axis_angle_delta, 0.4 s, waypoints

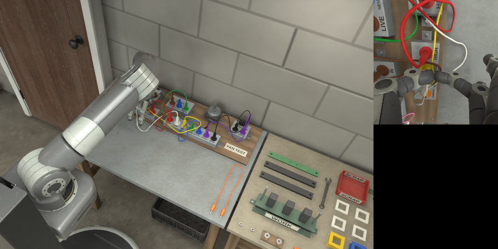R 696 59 90, 0 0 -100, -100 -1 0, 0, tips 0 -14 159, 30 95 176, 0 7 161, -30 95 176. Base. Camera -219 -559 1289, 59 25 -77, 46 -89 6

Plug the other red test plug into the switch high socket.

position: 0.7 -0.3 1.8; rotation: 0.55 -0.72 0.43 0.3; thumb: 0.0 0.7 -0.4; index: 0.0 0.0 0.0; middle: 0.0 -0.8 -0.5; ring: 0.0 0.0 0.0
base: 0.0 0.0 0.0
